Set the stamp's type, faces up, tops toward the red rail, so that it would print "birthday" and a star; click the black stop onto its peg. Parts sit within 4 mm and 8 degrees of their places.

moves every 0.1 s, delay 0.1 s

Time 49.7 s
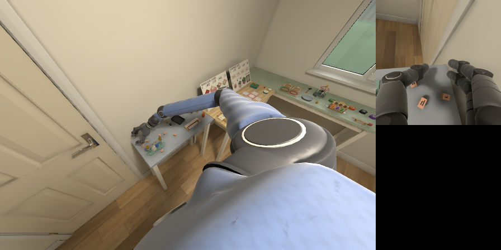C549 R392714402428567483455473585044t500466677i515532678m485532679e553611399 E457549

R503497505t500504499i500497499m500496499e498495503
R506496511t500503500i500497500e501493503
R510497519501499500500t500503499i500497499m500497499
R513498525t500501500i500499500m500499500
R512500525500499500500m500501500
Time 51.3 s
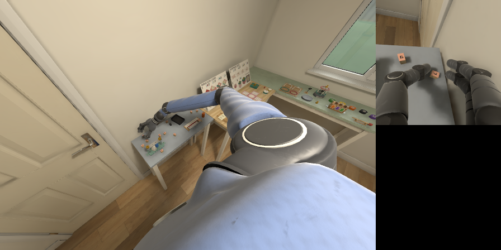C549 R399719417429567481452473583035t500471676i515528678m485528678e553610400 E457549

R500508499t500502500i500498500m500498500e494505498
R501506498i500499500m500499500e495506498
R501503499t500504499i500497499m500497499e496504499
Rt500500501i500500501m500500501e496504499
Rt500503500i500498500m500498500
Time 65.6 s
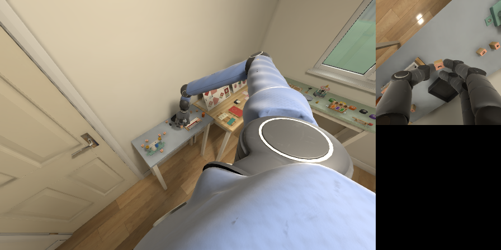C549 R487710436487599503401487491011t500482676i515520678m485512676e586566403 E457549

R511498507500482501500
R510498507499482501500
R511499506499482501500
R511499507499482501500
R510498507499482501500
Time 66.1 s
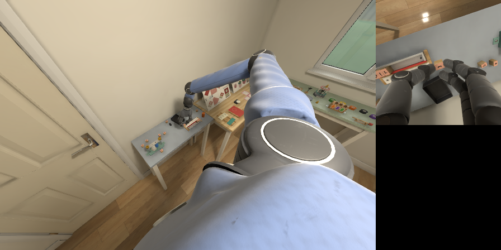C549 R492710439485599498409485461011t500482676i515520678m485512676e588565403 E457549

R510497507499482501500
R510498507499483500500
R510498507499483500500e490497504
R509498506499482500500e489496504
R510498507499482500500e489499504
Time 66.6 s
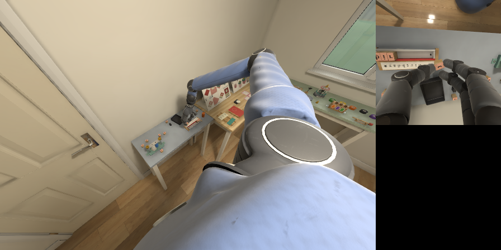C549 R499710444486598489430483430011t500482676i515520678m485512676e586563404 E457549

R510498507499482500500e488498504
R510498507499482500500
R510498507499482500500
R509498507499482500500
R510498506499482499500
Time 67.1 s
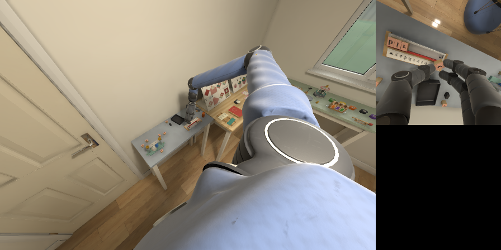C549 R504710448490598484456481412011t500482676i515520678m485512676e582562405 E457549

R510498506499482499500
R510498507499482500500e485506505
R510499506499482499500e485509504
R510499506499482499500e482506505
R509499507499482499500
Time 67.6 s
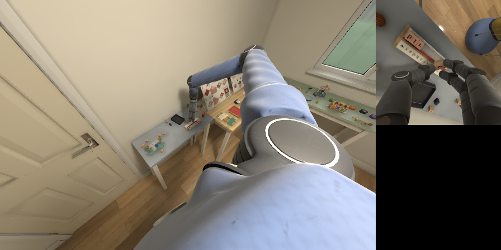C549 R510710453498598478492478403011t500482676i515520678m485512676e575562407 E457549

R509500507499483499500e482508504
R509503505499483499500e484512503
R510505504499484499500e483509503
R507506505500486499500e480506504
R505508503500490499500
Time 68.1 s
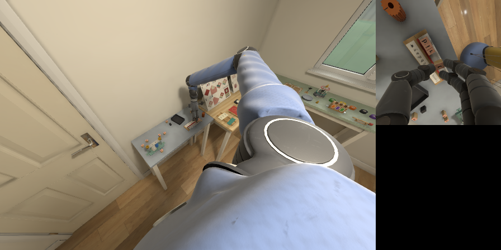C549 R515712456505597477521476405011t500482676i515520678m485512676e570564408 E457549

R503507501500494499500
R502503499
hold
hold
hold
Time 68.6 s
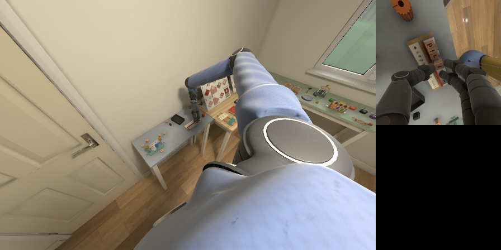C549 R517716458509597477530475408011t500482676i515520678m485512676e566565409 E457549

R500504499501499502500
R500509499502499504500
R501509499
R500506499
R499504499500500501500
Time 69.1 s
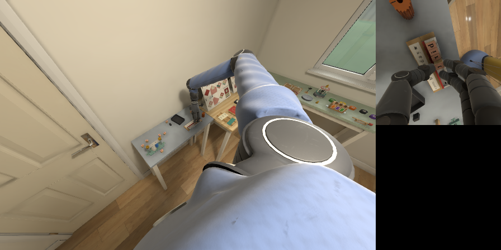C549 R517719458506598479532478408011t500482676i515520678m485512676e568567409 E457549

hold
R499499499
R499499499501500501500
R501501498503500503500
R502501498506500505500
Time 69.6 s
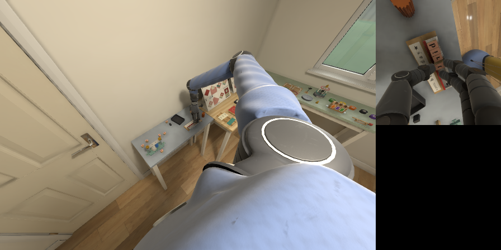C549 R516721458504598479532479408011t500482676i515520678m485512676e570568408 E457549

R503501497506500506500
R503500497505500505500
R503500499504501504500
R502500499
R501499499501500501500
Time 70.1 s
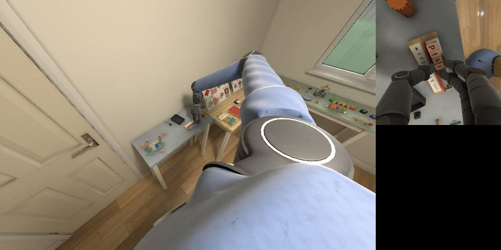C549 R518723458496599488533490406011t500483676i515520678m485512676e580567405 E457549

hold
hold
Rt500502499i500495499
Rt500501500i500498500
Rt500499500i500501500m500501500
Rt500498500i500502500m500503500
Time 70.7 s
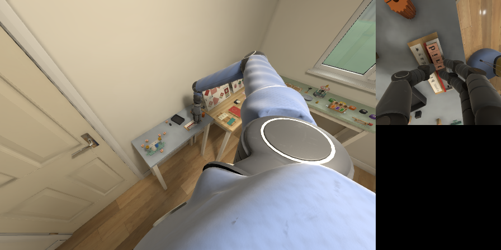C549 R518723458496599489533491406012t500482677i515520678m485512676e581567405 E457549

Rt500496500i500504500m500504500
Rt500496500i500505500m500505500
Rt500494500i500507500m500508501
Ri500505500m500508501
R500498498i500499500m500506501
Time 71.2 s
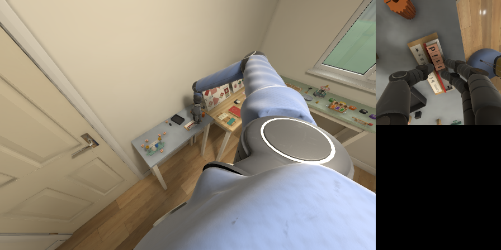C549 R518723458496599489533491406024t500476677i515526678m485519677e581567405 E457549

hold
R499496498t500495500i500502500m500506501
R498488497
R495480496500498500500
R484474491500495500500
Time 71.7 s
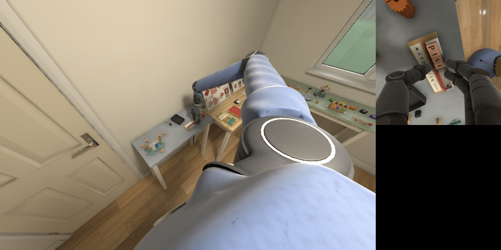C549 R517721458495599489533491406033t500471677i515527678m485526678e582566405 E457549

R471473484500493500500e488488505
R461480479500491500500m500501500
R455489476500489500500
R455496475500488499500
R454498475500488500500
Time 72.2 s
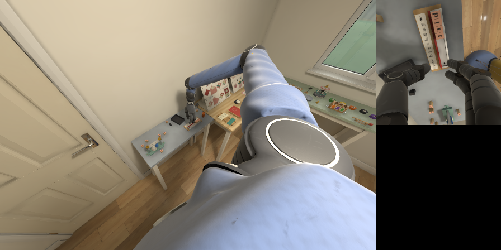C549 R498710448497599489549492413036t500470677i515529678m485528678e573561408 E457549

R454498475500488500500e463501508
R455498475500488500500
R453497475501488500500
R454498474501489500500
R454498475500489501500e460502504
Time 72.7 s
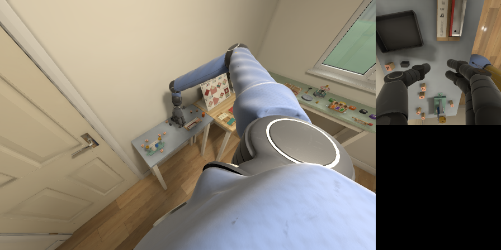C549 R476710437500599489566492425036t500470677i515529678m485528678e558561411 E457549

R454499475500488501500
R454498475500488501500
R454498475500488500500
R454498475500488500500
R454498475501489500500e454504497
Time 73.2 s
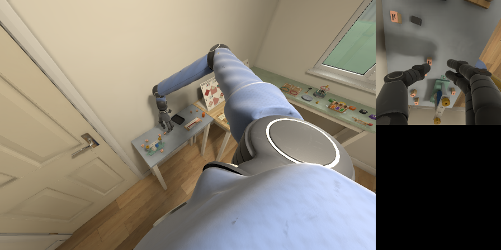C549 R450710424502599490581492442036t500470677i515529678m485528678e536562412 E457549

R455498475501489501500e454502496
R455498475500488501500
R454499475500488501500
R455500476501489500500
R461504478501490500500
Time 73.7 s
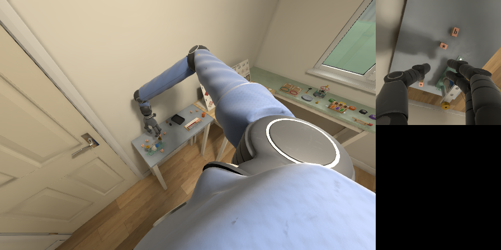C549 R422710410504600491593493463036t500470677i515529678m485528678e507563409 E457549

R468509482500491501500
R480512488500494501500
R490511494
R496506497
hold
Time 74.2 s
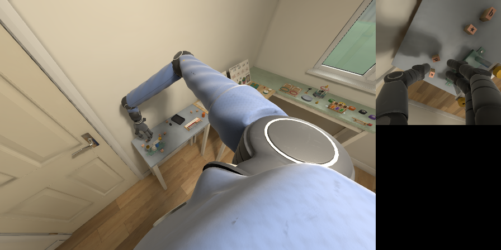C549 R411716403505600492596493474036t500470677i515529678m485528678e496567406 E457549

hold
hold
R500506499500499500500t500501500i500499500m500499500e492503497
R499512499t500503500i500497500m500498500e492509496
R499514499500499500500t500504499i500498499m500497499e493513496
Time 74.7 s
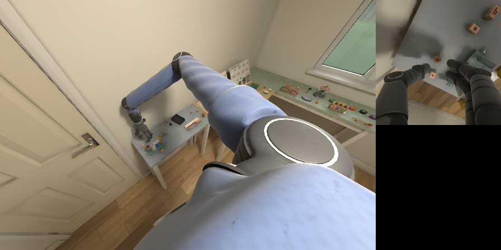C549 R410719404504600492597494475036t500470677i515529678m485528678e494569405 E457549

R501513499t500503500i500497500m500497500
R500509500t500502500i500499500
R500507499t500503499i500498500m500497500
R500504498t500501500i500500501m500499500
R500501498501500500500t500504499i500498499m500498499
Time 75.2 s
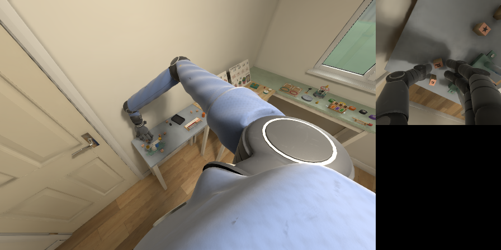C549 R410725404505600491597493476029t500474676i515526678m485525678e493572404 E457549

Rt500500501i500498500m500499500
R500499499t500501500m500498500
Rt500502501i500498501
Rt500505500i500491500m500496500
Ri500496500m500496500
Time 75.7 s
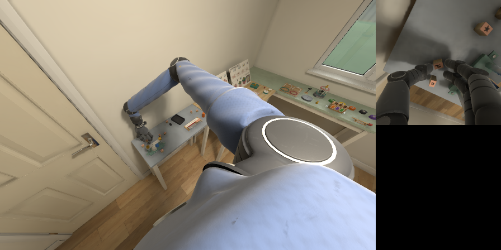C549 R410725404505600492597493475024t500477677i515523678m485522678e492573404 E457549

Rt500505500i500495500m500496500
Rt500501500i500500499m500496500
Rt500499500i500499500m500496500
Rt500502499i500498499m500500499
Rt500506498i500496499m500499499
